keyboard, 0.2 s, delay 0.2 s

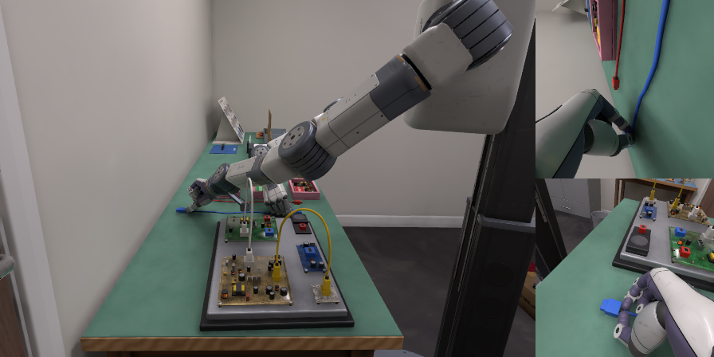R 90 446 1030, 47 88 0, 0 1 -100, 0, tips 18 36 106, 19 52 107, 7 45 63, -10 42 56, -22 42 51. L -241 429 1022, -76 65 -1, 2 1 -100, 0, tips 15 -40 125, 16 -56 127, 6 -45 63, -10 -43 56, -22 -42 51. Base. Camera 442, 1 30 95, 100 -3 0

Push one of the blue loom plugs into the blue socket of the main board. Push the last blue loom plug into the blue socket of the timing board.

R> r16 j1 thumb 0 -2 2 index 0 2 2 middle 0 0 1 L> r16 l2 thumb 0 5 2 index -1 -5 3
